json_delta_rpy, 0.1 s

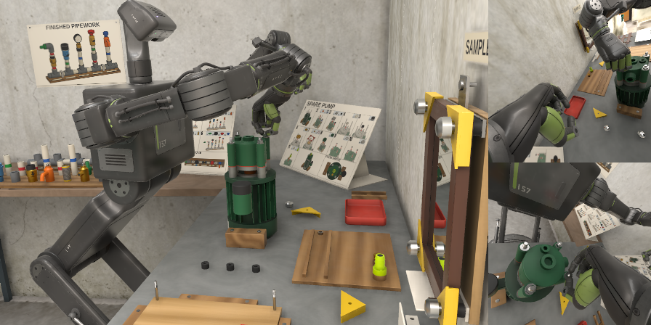R 361 51 258, 0 -1 -100, -82 58 -1, 2, tips 17 34 105, 18 58 108, 6 44 71, -10 40 63, -21 39 57. L 372 296 337, 0 -26 -97, -82 55 -15, 8, tips 18 -30 106, 18 -64 108, 6 -44 74, -10 -40 66, -22 -39 60. Base. Camera 723 -1034 487, -36 90 -25, 93 36 -5

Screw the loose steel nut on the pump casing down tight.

{"right": {"position": {"x": 0.6, "y": -0.7, "z": 0.3}, "rotation": {"roll": 0.1, "pitch": 0.1, "yaw": -11.2}, "grip": 0.00, "ring": {"ring_x": 0.0, "ring_y": 0.0, "ring_z": -1.4}}}
